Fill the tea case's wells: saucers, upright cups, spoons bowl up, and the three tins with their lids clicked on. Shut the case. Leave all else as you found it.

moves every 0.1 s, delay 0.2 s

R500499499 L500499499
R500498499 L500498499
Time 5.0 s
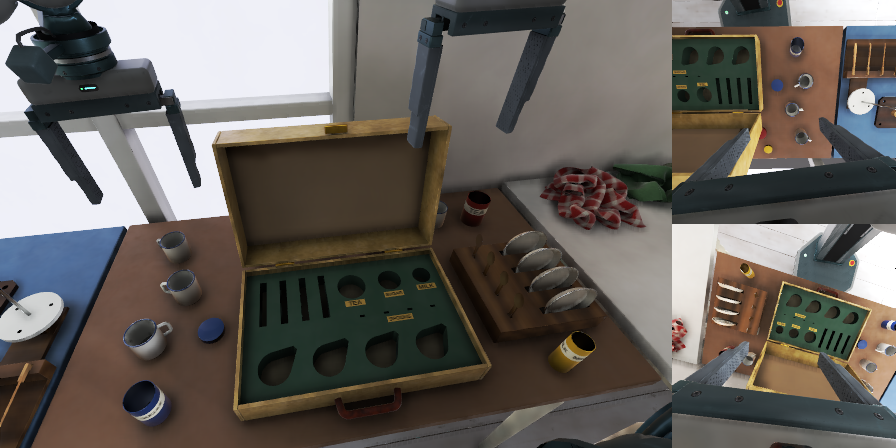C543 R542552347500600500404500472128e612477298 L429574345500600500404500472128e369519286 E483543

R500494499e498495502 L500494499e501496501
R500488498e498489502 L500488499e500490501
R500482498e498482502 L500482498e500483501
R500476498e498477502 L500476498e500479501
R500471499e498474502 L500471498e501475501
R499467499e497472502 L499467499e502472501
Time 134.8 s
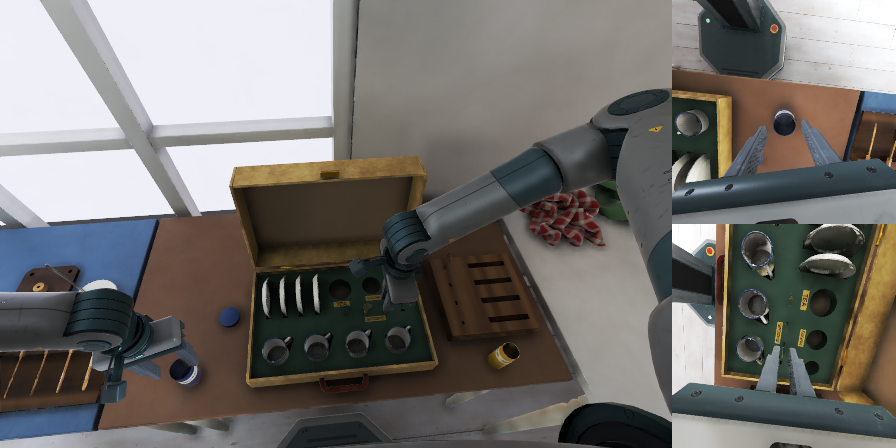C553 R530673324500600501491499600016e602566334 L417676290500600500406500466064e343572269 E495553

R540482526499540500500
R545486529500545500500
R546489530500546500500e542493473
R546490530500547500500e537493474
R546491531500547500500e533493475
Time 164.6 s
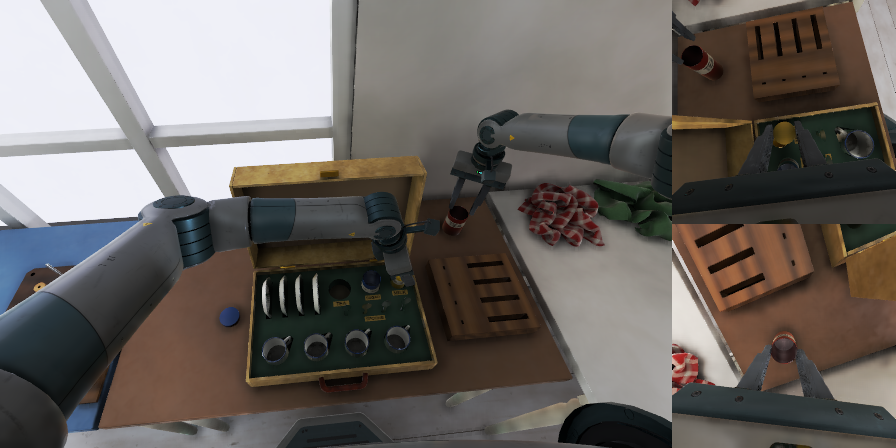C553 R589674394500600500409500542046e619567325 L544675342536593505508503400039e437601322 E495553

hold
hold
hold
hold
hold
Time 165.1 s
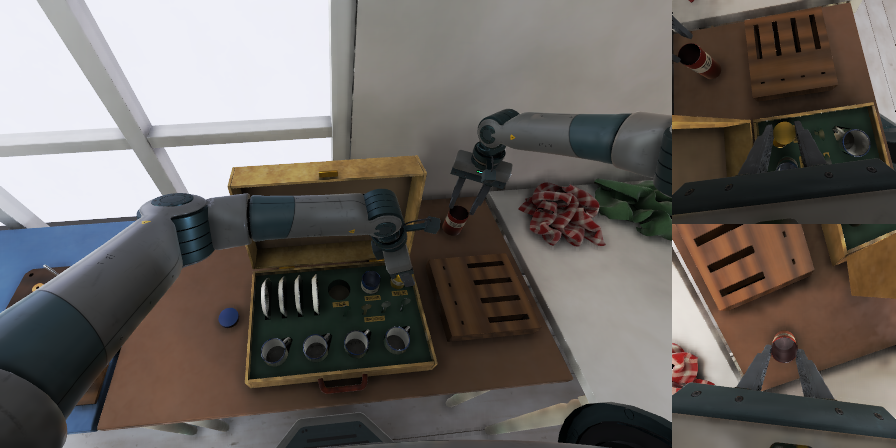C553 R589674393500600500409500542046e619566324 L543674341535594503508500400039e437600321 E495553

L499490499
L499482499
L499478499
L499481499
L499486499
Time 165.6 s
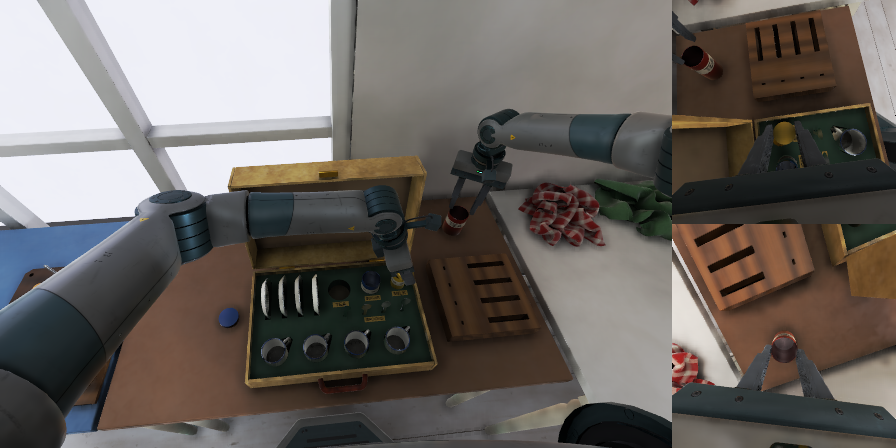C553 R589674393500600500409500542046e619566323 L543670341535594503508500400039e436598322 E495553

L499490499
hold
hold
hold
hold
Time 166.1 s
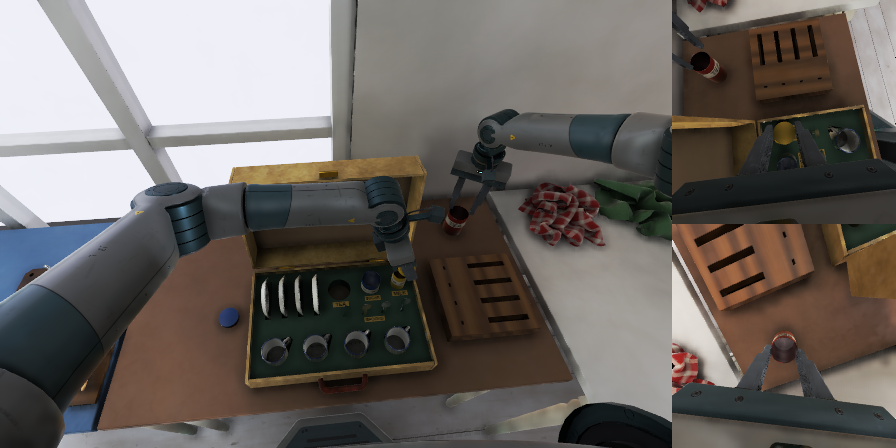C553 R589674393500600500409500542046e619566323 L543666341535594503508500400039e436596323 E495553

L500510499
L501521499
L501524498
L500520499
L499514499
L499513499
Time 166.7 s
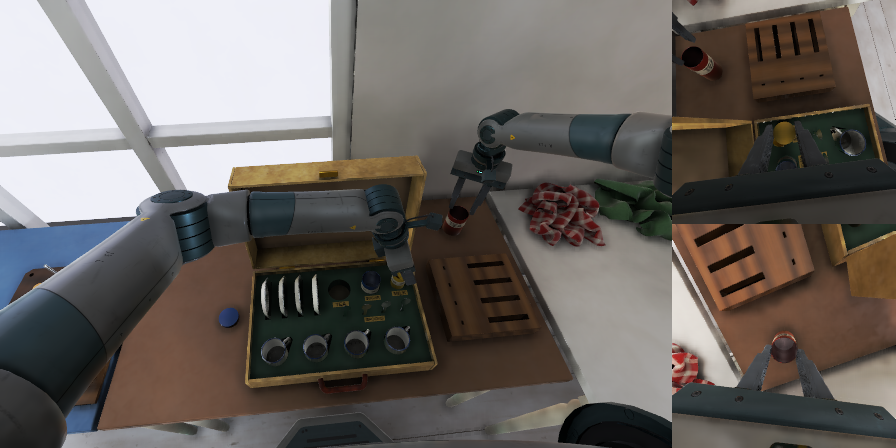C553 R589674393500600500409500542046e619566323 L544673341535594503508500400039e437599322 E495553

L499513499
L498516498499500500500
L498517498
hold
hold
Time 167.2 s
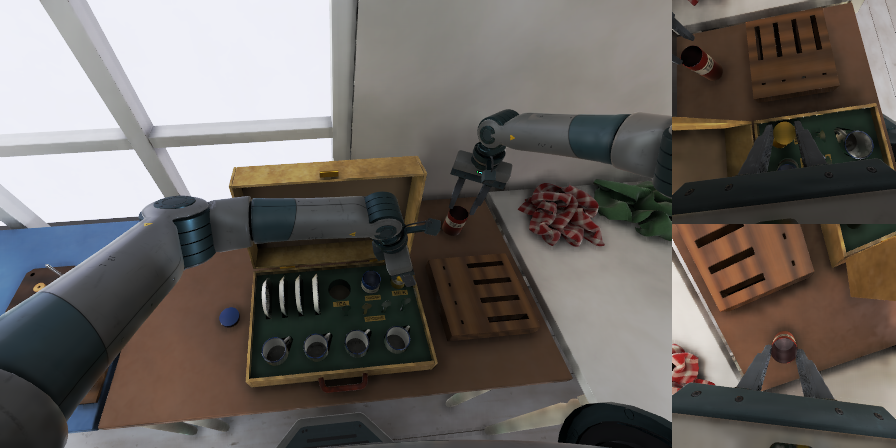C553 R589674394500600500409500542046e619567325 L544675342536593505508503400039e438601322 E495553

hold
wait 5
L497515497
L497509497
L497503497
L497499497
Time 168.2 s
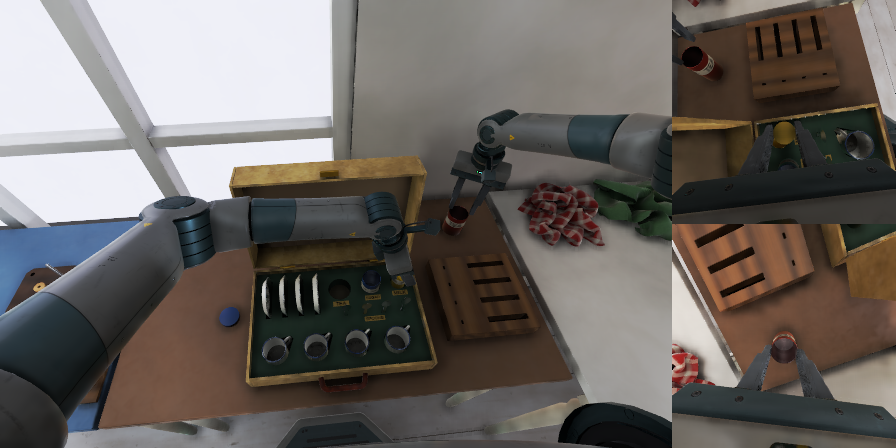C553 R589674394500600500409500542046e619567325 L544675342536593506508503400039e437601322 E495553

L498497497
hold
hold
hold
hold
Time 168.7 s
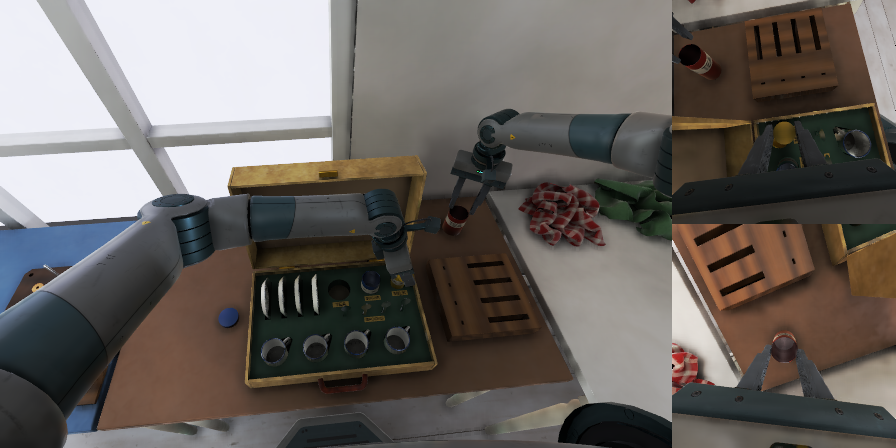C553 R589674393500600500409500542046e619566323 L544674341535593503508500400039e437600321 E495553

hold
L499490499
L499482499
L499478499
L499481499
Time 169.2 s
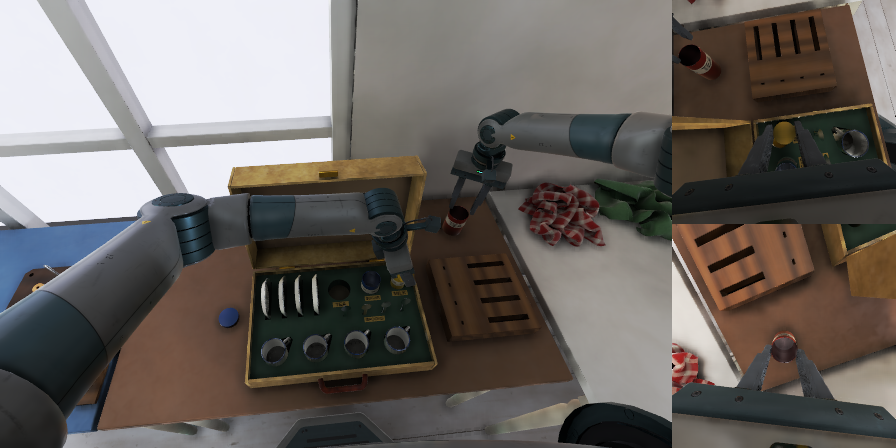C553 R589674393500600500409500542046e619566323 L544672341535594503508500400039e437599322 E495553

L499486499
L499491499
L499495499
hold
hold
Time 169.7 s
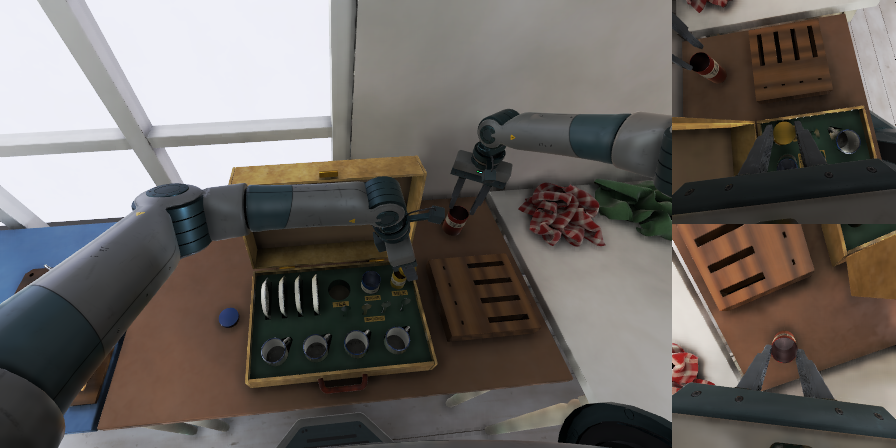C553 R589674393500600500409500542046e619566324 L544667341535594503508500400039e436597323 E495553

hold
L494499502
L490500505
L491500506
hold
hold
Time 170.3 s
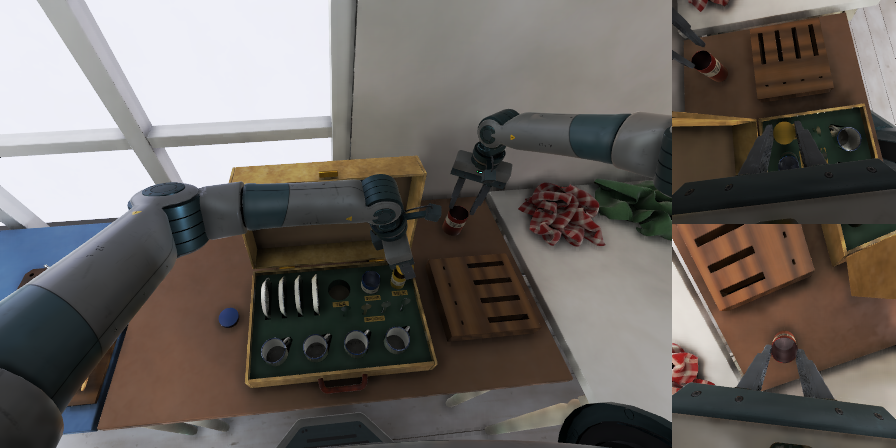C553 R589674393500600500409500542046e619566324 L541667342535594503508500400039e434596323 E495553

L499499499
hold
hold
L499511499
L499521499
L499524498
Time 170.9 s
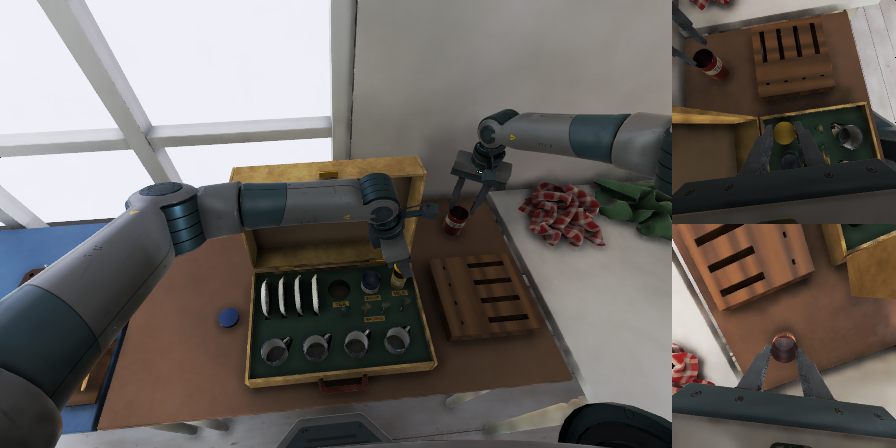C553 R589674393500600500409500542046e619566323 L541667343535594503508500400039e434596323 E495553

L499520498
L499515499
L499513499
L498514499
L498516498
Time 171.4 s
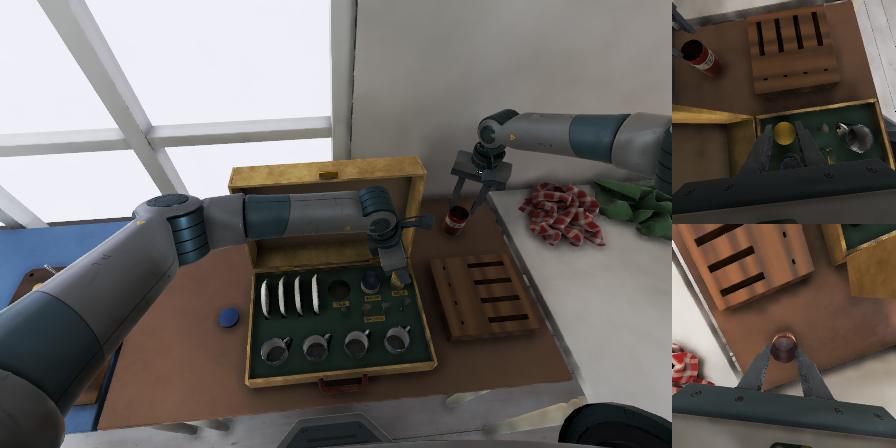C553 R589674393500600500409500542046e619567324 L541675343536593503508500400039e435601321 E495553

L500511499500499500500
hold
hold
hold
L498507498
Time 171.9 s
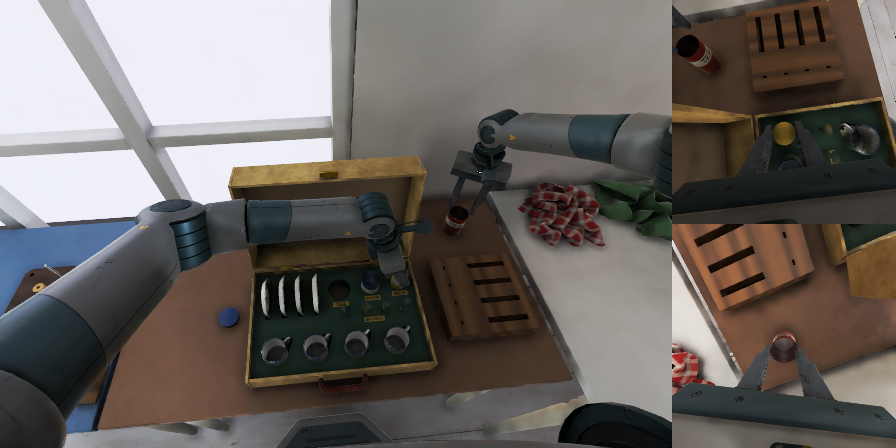C553 R589674393500600500409500542046e619567324 L541678343536593504509501400039e436602320 E495553

L498508498
L498508498
L498505498
L498498498
L498492498
L498488498
L499487499
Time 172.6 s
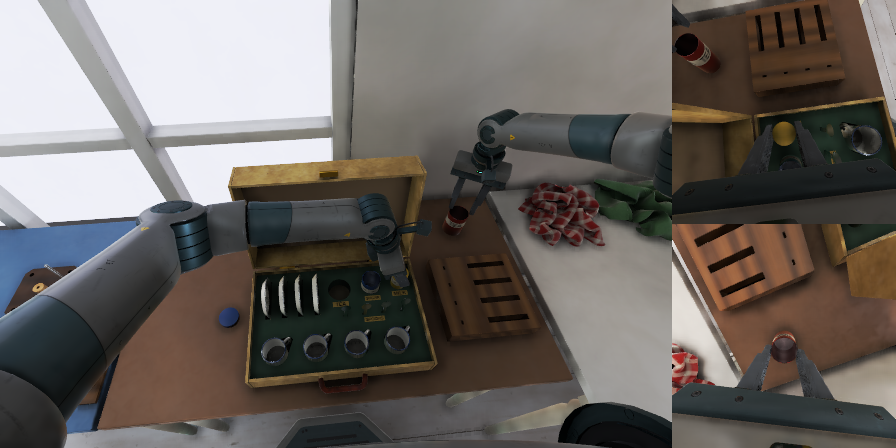C553 R589674393500600500409500542046e619567324 L541679343535593504509500400039e435603320 E495553

L499491499
hold
hold
hold
L499505499
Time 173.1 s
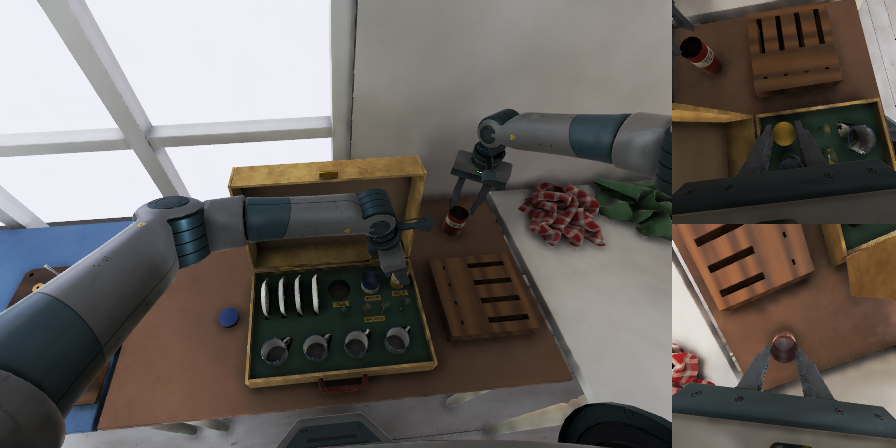C553 R589674393500600500409500542046e619566324 L541676343535594503509500400039e435601321 E495553

L499511499
L499511498
hold
hold
hold
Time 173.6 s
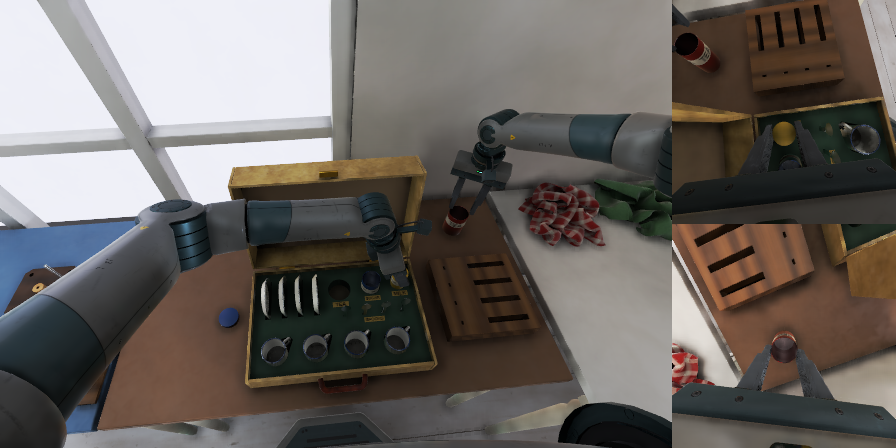C553 R589674393500600500409500542046e619566323 L541679343535594503509500400039e435603320 E495553

hold
L499499499500500500511
hold
hold
hold
L497493498
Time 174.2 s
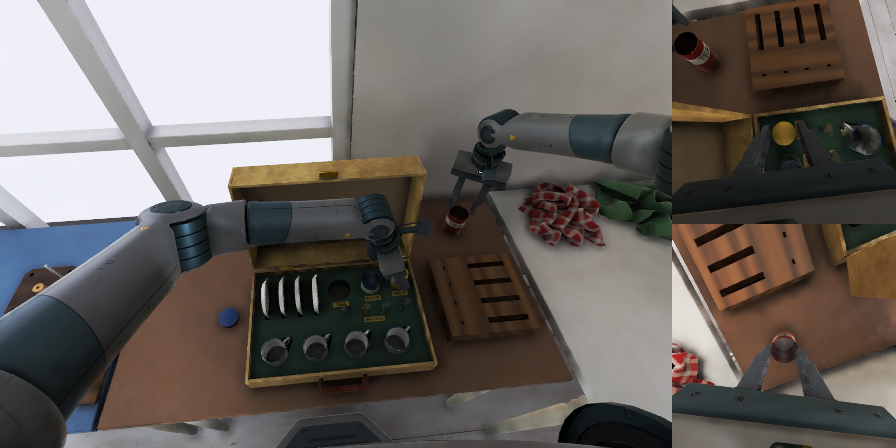C553 R589674393500600500409500542046e619566323 L541679343535594503509500400050e435603320 E495553

L492482498
L480469496500502501500
L465459494500505502500
L447460490500508504500
L433469486499512505500
L424482483499515507500e441472500
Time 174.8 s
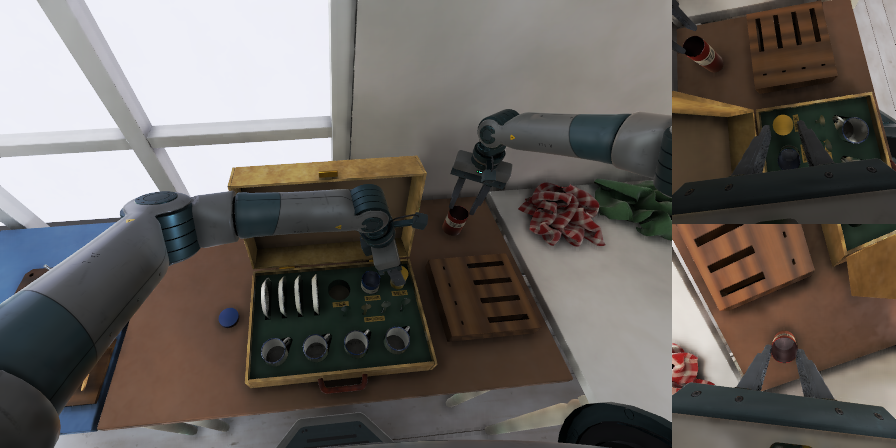C553 R589674393500600500409500542046e619567323 L533669342534594503506501400050e425596323 E495553

L419492482500517508500
L417498481500518508500
L416500481500518509500
L416501481501518509500
L417501482501518509500
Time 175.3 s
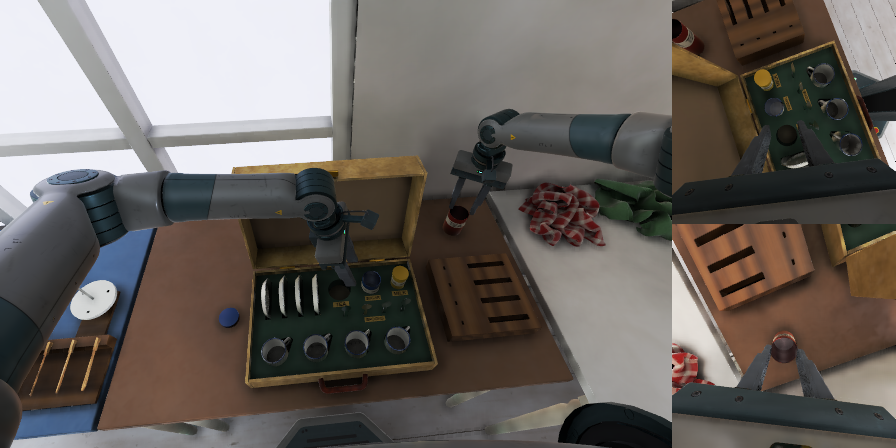C553 R589674393500600500409500542046e620566323 L502663335525597497484501401050e400586320 E495553

L416502482502518508500
L416502482502518508500
L416503482503518508500e447479469
L417503483503518508500e450478467
L420511484503517508500
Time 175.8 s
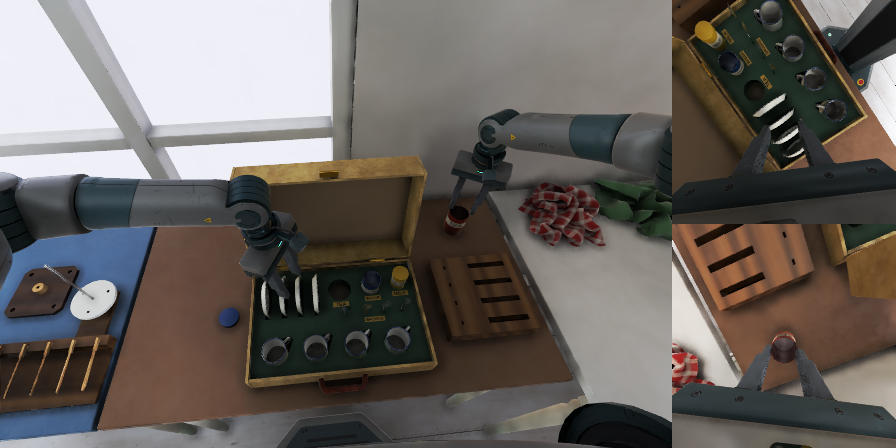C553 R589674393500600500409500542046e620567323 L467664329512599496459501409050e376578309 E495553

L425524485503516507500
L438538487503513506500
L457548491503510504500
L475548494502506503500
L488539497
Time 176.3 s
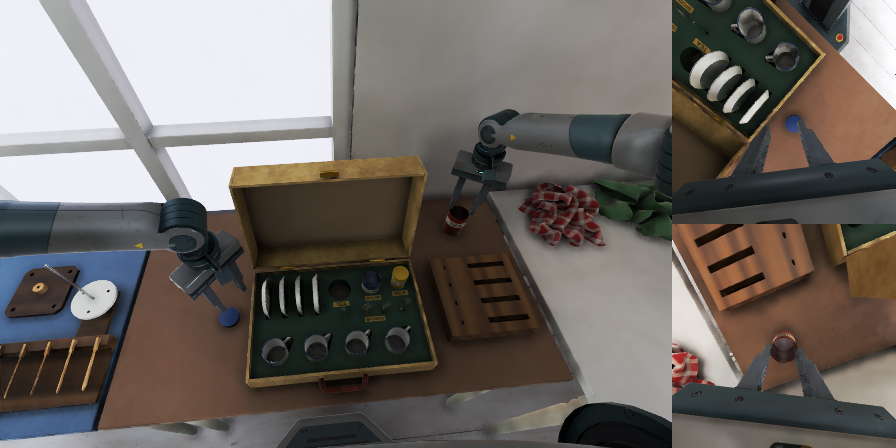C553 R589674393500600500409500542046e620567324 L438671324503600499440501420050e361575296 E495553

L496526499
L499516499
L500508499
hold
Le502497504
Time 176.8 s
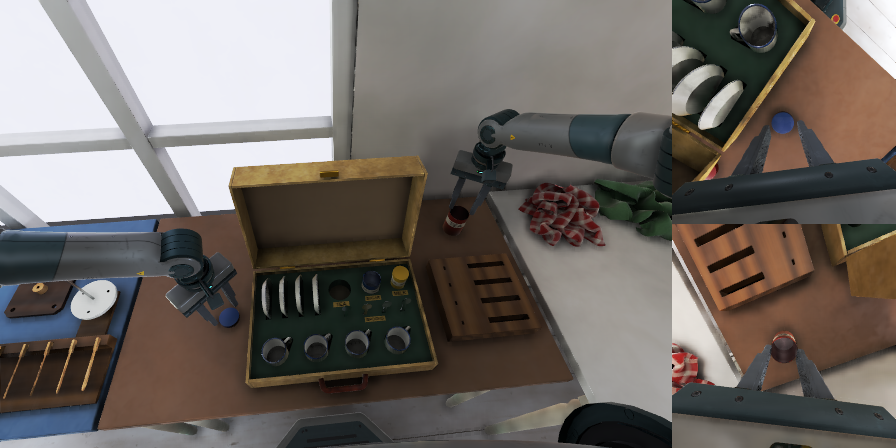C553 R589674393500600500409500542046e620567324 L431687323500600500436500423050e361583293 E495553

hold
hold
hold
L500499499500500500522
hold
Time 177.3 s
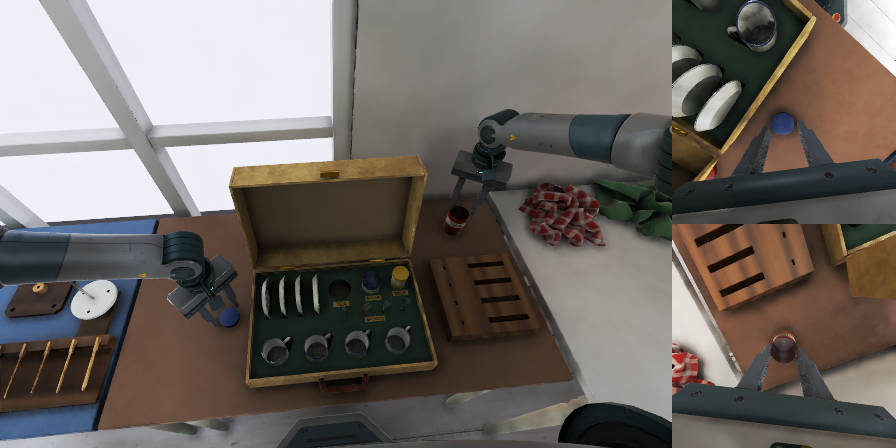C553 R589674393500600500409500542046e620567324 L431688322500600500436500423050e361582293 E495553

hold
hold
L500502499
L500511501
L500521502
L500526502
